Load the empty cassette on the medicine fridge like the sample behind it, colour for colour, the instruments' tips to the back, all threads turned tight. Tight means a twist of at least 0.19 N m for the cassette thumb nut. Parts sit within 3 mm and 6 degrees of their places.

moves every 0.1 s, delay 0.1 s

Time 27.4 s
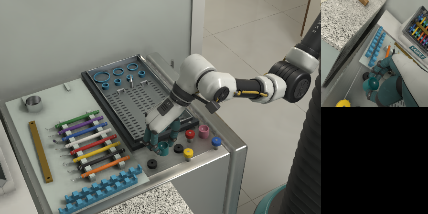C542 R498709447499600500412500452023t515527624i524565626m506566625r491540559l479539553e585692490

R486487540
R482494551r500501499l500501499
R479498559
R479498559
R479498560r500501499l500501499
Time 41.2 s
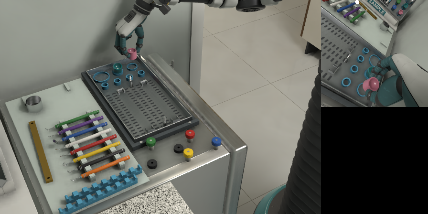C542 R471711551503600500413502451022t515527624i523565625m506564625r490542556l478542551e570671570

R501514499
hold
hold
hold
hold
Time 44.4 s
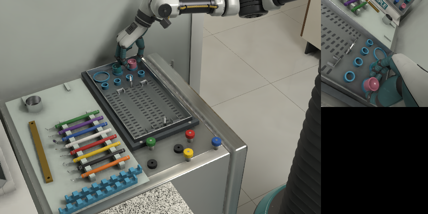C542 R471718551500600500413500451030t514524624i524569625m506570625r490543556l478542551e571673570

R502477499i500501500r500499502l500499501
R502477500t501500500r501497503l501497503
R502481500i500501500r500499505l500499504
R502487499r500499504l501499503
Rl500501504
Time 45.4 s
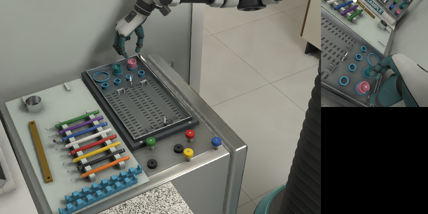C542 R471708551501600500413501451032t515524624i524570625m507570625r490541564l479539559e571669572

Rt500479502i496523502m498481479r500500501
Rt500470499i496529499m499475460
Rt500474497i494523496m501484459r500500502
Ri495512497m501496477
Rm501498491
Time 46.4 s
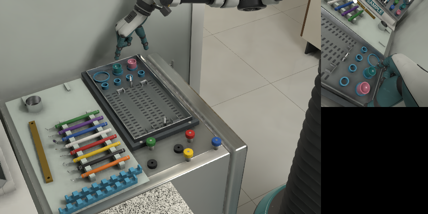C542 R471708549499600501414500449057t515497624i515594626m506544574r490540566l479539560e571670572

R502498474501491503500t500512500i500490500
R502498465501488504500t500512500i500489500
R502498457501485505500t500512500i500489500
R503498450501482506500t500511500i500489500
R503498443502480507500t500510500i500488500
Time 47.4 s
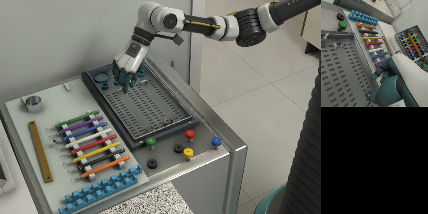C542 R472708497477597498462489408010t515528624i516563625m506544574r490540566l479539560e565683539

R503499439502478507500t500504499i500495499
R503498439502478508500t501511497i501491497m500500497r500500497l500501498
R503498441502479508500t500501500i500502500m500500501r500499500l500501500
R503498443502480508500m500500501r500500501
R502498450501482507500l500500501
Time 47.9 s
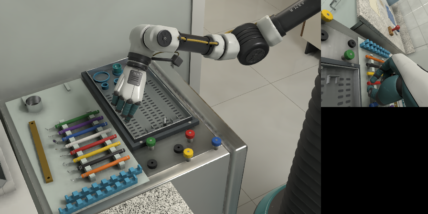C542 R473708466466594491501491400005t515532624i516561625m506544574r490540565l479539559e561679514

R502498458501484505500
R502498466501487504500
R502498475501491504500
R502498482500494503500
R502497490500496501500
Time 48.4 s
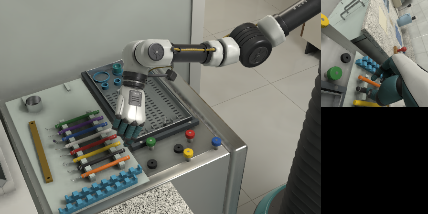C542 R473708448462591484523493403008t515531624i516563625m506544574r490540566l478539560e559669501

hold
hold
hold
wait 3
R502498501
hold
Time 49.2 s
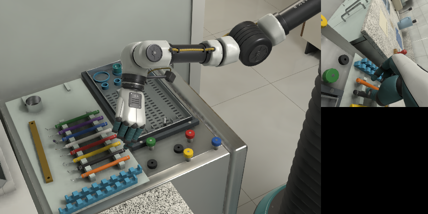C542 R473708448462591484525493403008t515531624i516563625m506544574r490540566l478539560e558668501

hold
hold
B502497504
B507487515
B513473531
B520460546
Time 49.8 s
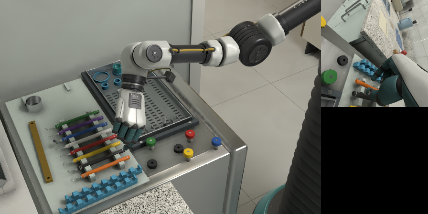C542 R472707444462591483528493404008t515531624i516563625m506544574r490540566l478539560e552668499

R496502503 B525452555
B527449558
B525453555
R504497497500500501500 B521460548
B515472535
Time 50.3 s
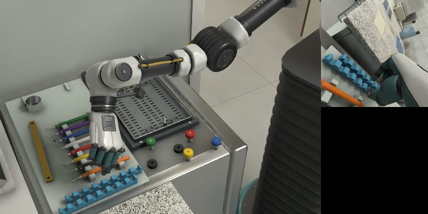C542 R458709421468591475546493412008t515531624i516563625m506544574r490540566l478539560e528668491

B508485519
hold
hold
hold
hold
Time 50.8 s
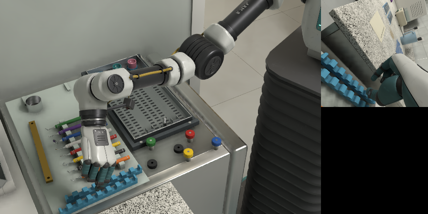C542 R458708414467591474551493414008t515531624i516563625m506544574r490540566l478539560e525669489

hold
hold
hold
hold
R503498500
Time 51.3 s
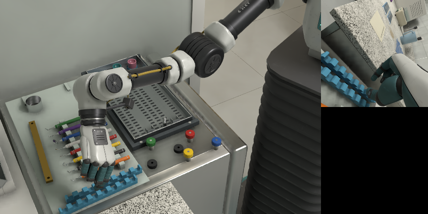C542 R457708414468591474550493414008t515531624i516563625m506544574r490540566l478539560e525669489

R503505501
R504513501
R505520501
R505521500500501500500
R505519500
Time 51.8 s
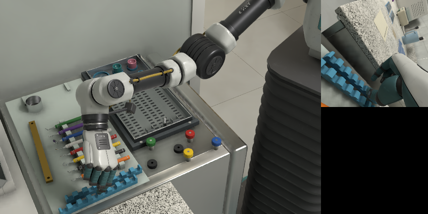C542 R458715415468591474550493414008t515531624i516563625m506544574r490540566l478539560e526671489

R503513501
R502507501
hold
hold
Rt500505500i500496500
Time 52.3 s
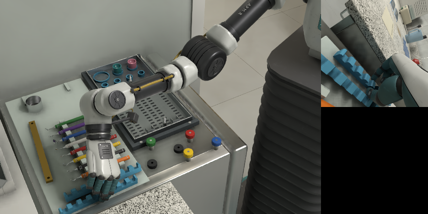C542 R458721415468591474550493413008t515531624i516563625m506544574r490540566l478539560e526671489

hold
Rt500505500i500495500
Rt500501500i500499500
Rt501506498i501494498m500500499r500500499
Rt501511496i502489496m500500497r500500497l501500497
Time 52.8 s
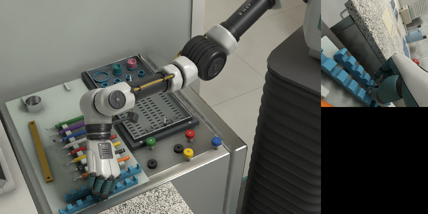C542 R459720415468591474550493413003t515533625i516560626m506544574r490540566l478539560e526671489

Rt501515495i502487495
Rm500500497r500500497
Ri502487495m500500497r500500497l501500498
Rm500500497l500500498
Rt502514495m500500497r500500497l500500498
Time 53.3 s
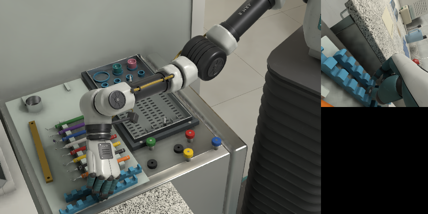C542 R458720415468591474550493413002t515534624i516558625m506544570r490540562l479539556e526671489

R502496501m500500497l500500498
R502489500m500500497r500501497l500501498
R502481500
R502473501m500500497r500501498l500501498
R502470503500501500500
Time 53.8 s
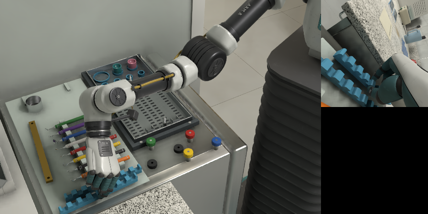C542 R459716414468591474550493413002t515535624i516558625m506545566r490541558l479540553e526672490

R503473509500505500500
R505480516500509500500m500500498r499501499l500501499
R508490525500514500500
R510495531499518500500
R513498538499522500500r500501499
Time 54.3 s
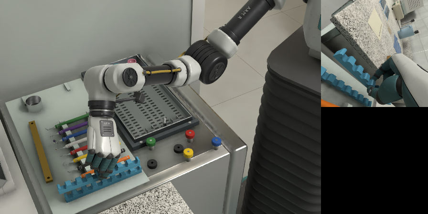C542 R460706423464591479535493407002t515535624i516558625m506545563r490542556l478542551e531685499

R513497543499525500500
R513498545499527500500
R513498546499528500500
R513498545499528501500
R513498546500528501500
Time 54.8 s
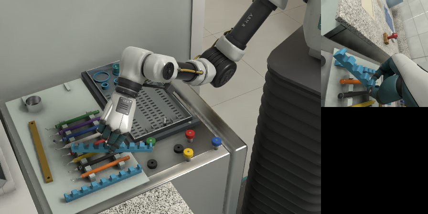C542 R466706447458591496489491401002t515535624i516558625m506545562r490543556l478542551e542701519

R513498547500528500500
R512498546500528500500
R511499547500528500500
R511499547500528500500
R511499546500528500500
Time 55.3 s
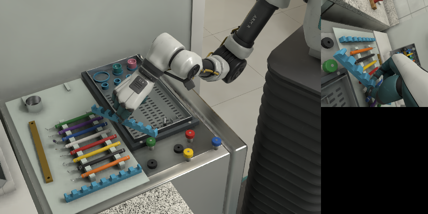C542 R472706472461591516442489419002t515535624i516558625m506545562r490543556l478542551e551707533

R511499543500526500500
R510499539500524500500
R508501533500520500500
R505513522501514500500
R503524512501508500500
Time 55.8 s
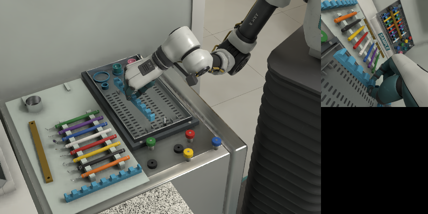C542 R477707493470591529414488450002t515535624i516558625m506545562r490543556l478542551e555708544

R502524504
R501518500
R501509499
hold
hold
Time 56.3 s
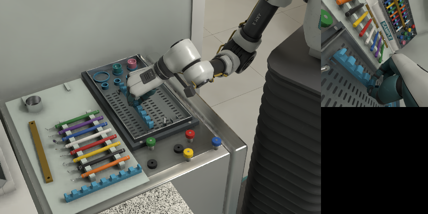C542 R477717496472591531412488454002t515535624i516558625m506545562r490543556l478542551e560709545

hold
hold
R500498499
R500498498
hold
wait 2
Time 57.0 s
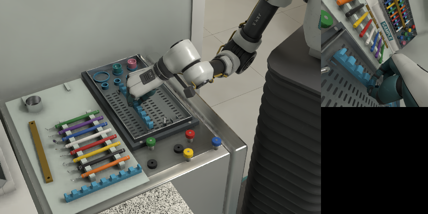C542 R477717495472591531412488454002t515535624i516558625m506545562r490543556l478542551e560709545

R499499502
R498501504500499500500
R499504503
R501506501
R502507499
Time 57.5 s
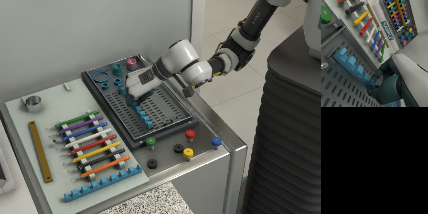C542 R476719496472591530413489453002t515535624i516558625m506545562r490543556l478542551e559708548

R501506499
R501503499
hold
hold
Rt501510497i501490497
Rt500503499i500497499
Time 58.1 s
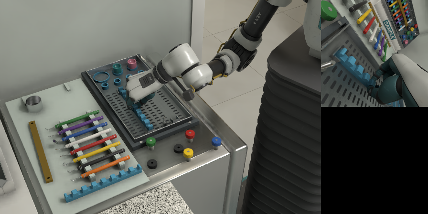C542 R476721496471591531413488453002t515535624i516559625m506545562r490543556l478542551e561709548

Rt500499500i500501500
Rt500498500i500502500
hold
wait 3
R501496500
R501489500
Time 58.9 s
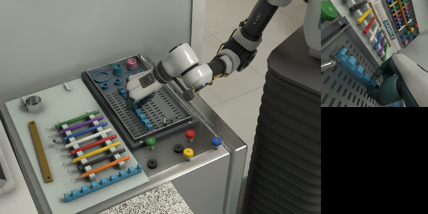C542 R476721496472591530413488453005t514533624i516561625m506545562r490543556l478542551e561709548

R500481499t500498500i499502500
R500473498500499500500
R500471495500498500500t501497500i500502500m500499504r500500503l500499503
R499477488501493500500r500499504
R497487480501487500500i500501500m500499508r500498507l501498506
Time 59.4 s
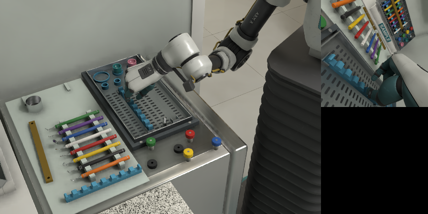C542 R476710495471591530414488451008t515530624i515564625m506544564r490542557l478541552e555707545

R495494472501482500500m500500505l501499503
R493497465500478500500m500500503r500500503l500500503
R492498461500475500500m500500502r500500502l500500502
R492499458501473500500m500500502r500500502
R491499456501472500500m500500502r500500502
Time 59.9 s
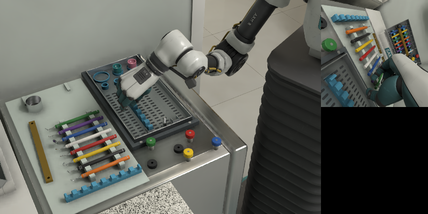C542 R472708478462590518438490422009t515529624i515565625m506543571r490541564l478540558e550706536

R491498456500471500500m500500502r500500502l501500501
R490498456500471500500m500500502
R490498456500471500500l500499501
R490499457500471500500m500501501
R490499457500471499500
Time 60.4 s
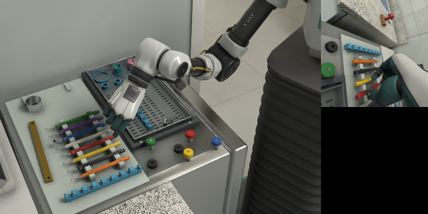C542 R466708454457590499485492401009t515529624i515565625m506543573r490541566l478539559e540700523

R490498457500472499500
R491498458500473500500l501500500
R492498462500475500500
R493498468501478500500
R494499474500482500500
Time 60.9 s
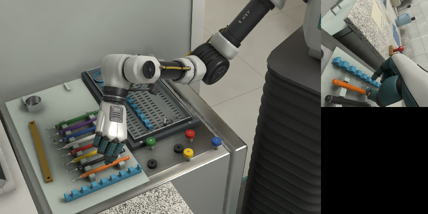C542 R461708431464591480533493406010t515529624i515564625m507544574r490541566l479539560e529686504

R496502480500487500500
R499507489500492500500
R501510496
R501508500
R501502501
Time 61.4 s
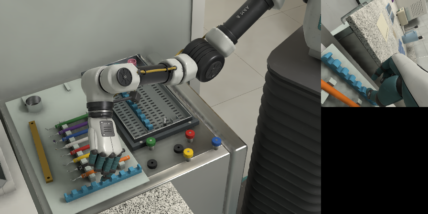C542 R460712424468591475549493413010t515529624i515564625m507544574r490541566l479539560e527679498

hold
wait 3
R502498501
hold
R502498501
hold
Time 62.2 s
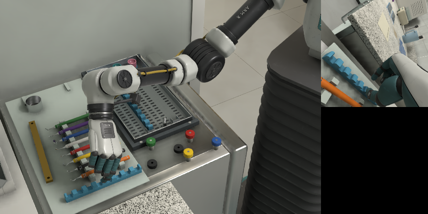C542 R460712424468591475548493413010t515529624i515564625m507544574r490541566l479539560e527680498

hold
R502503501500501501500
R503508502
R504513502500501500500
R503514501500501500500
R502513500
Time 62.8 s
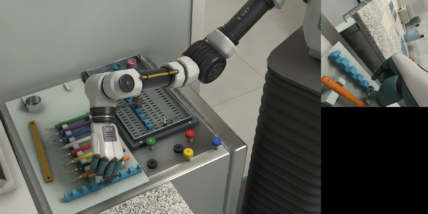C542 R460718425467591475547493412010t515529624i515564625m507544574r490541566l479539560e528682499

R502509500
R501504500
hold
hold
R502497500t499503500i500495500
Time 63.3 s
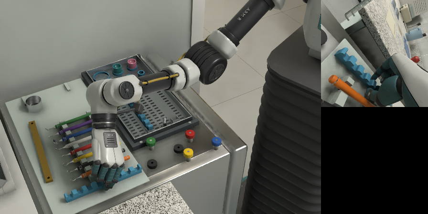C542 R460721425467591475547493412010t515529624i515564625m507544574r490541566l479539560e529683499

hold
Rt500503500i501495500
Rt501503500i501495500
Rt500503500i500495500
Rt500501500i500497499
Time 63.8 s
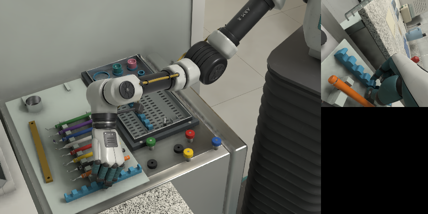C542 R460721425467591475547493412004t515532624i516559626m507544574r490541566l479539560e529683499

Rt501507498i501492497m500500498r500500498l500500498
Rt501513496i502488495m500500497r500500497
Rt501514496i502487495m500500497r500500497l501500497
Rt501514496i502486495m500500497r500500497
Rm500500497r500500497l501501497
Rm500500497r500500497
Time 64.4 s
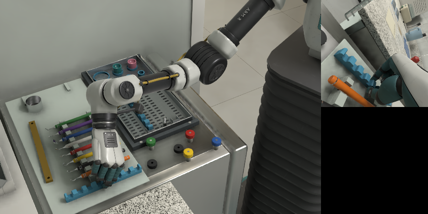C542 R460721425467591475547493412002t515533624i516557625m507544570r490540562l479539556e529683499

Rm500500497r500500497l500500498
R501497500m500500497r500500497l500500498
R501489500
R501480500m500500497r500501498l500501498
R502473501
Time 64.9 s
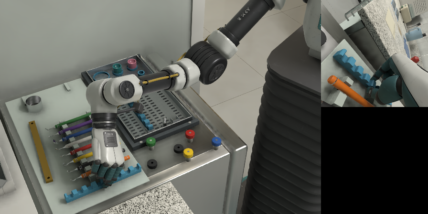C542 R460719425467591475547493412002t515533624i516557625m507544566r490540558l479540553e528682499

R503470503500501500500
R505472508500505500500m500501498r499501499l500501499
R507477514500508500500
R512487523500513500500
R515494530500517500500t502514495r500501499
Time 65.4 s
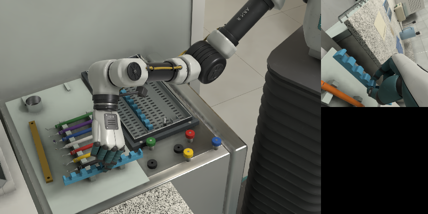C542 R462706429465591478539493408003t515533624i516557625m507545563r490542557l478541551e530687505

R519499537500521500500
R521498542499524500500
R523498545499526500500
R523498548500527500500
R523498547500527500500
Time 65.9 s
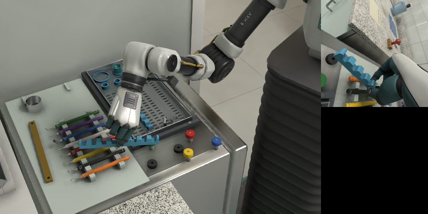C542 R472706451459591493498492400003t515534624i516557625m507545562r490543556l478541551e542702527

R523499548500528500500
R522499548500528500500
R522499548501528500500
R522499549501528500500
R522499548500528500500
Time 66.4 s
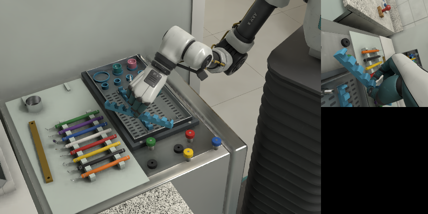C542 R483706478461591514450491414003t515534624i516557625m507545562r490543556l478541551e556708544

R520498546500527500500
R519499544501526500500
R517500539501522500500
R514503532501519499500
R509514521501513499500
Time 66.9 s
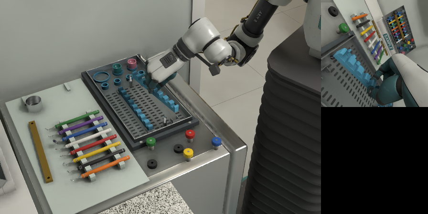C542 R493706502470591528418490444003t515534624i516557625m507545562r490543556l478541551e564707557

R505525510501507500500
R503526504
R502519500501501500500
R500509499
hold
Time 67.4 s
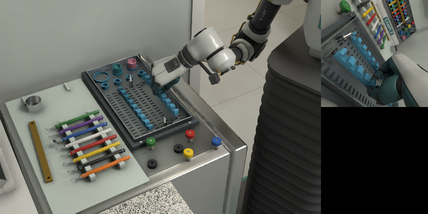C542 R495716506473591532413491452003t515534624i516557625m507545562r490543556l478541551e573708559

hold
hold
hold
hold
R501499497
hold
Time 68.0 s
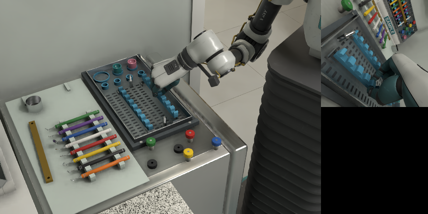C542 R495717507473591532413491452003t515534624i516557625m507545562r490543556l478541551e573708559

hold
hold
R500499500499500500500
R499500500498499501500
R500503500
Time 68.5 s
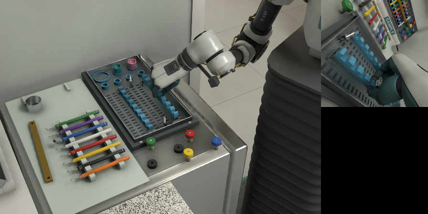C542 R494717506473591531413490452003t515534624i516557625m507545562r490543556l478541551e572708561

R501506499
R501508499
R501507499
R501504499
hold
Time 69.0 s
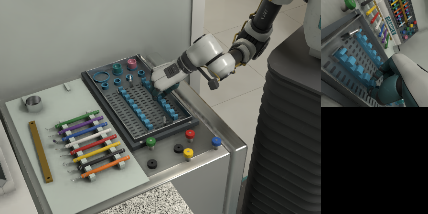C542 R494721506472591530413490451003t515534624i516557625m507545562r490543556l478541551e574707562

hold
Rt501510497i502489496
Rt500503499i500496499
Rt500499500i500501500
Rt500497500i499503500
hold
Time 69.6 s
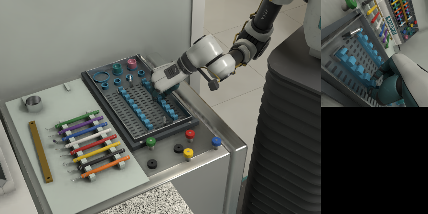C542 R494721506472591530413489452005t514532624i516559626m507545562r490543556l478541551e574708562

hold
Rt501501500i500503500m500500502r500499502l500499501
Rm500499505r500499504l500499503
R500497499t501500501m500497506r500499503
R500490499m500499506r500499506l501499505
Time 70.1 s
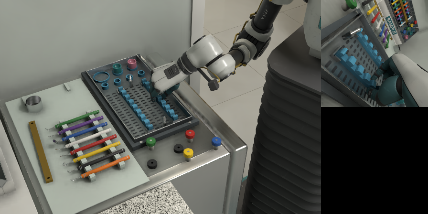C542 R494721506472591530413489452007t515531624i516563626m507544567r490541559l478540553e574707562

R500481498m499500505l501499504
R501474497r500499504l501499504
R500472496500498500500t500502500i500498500m500500504r500500503l500500503
R497477490500494500500t500507498i500494498m500500502r500500501l500500501
R494484482500489499500t500502500i500499500m500500502r500500501l500500501
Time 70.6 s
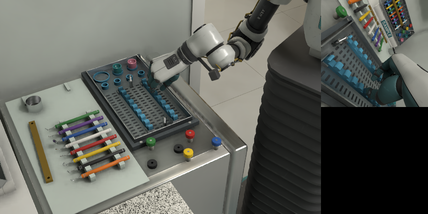C542 R494710505471591529415489448004t515533624i516561625m506543573r490540565l479539559e566707561

R491491474500485499500i500500501
R489497468499481500500i500501501
R487499462498477500500
R486499459498474499500
R485499457498473499500
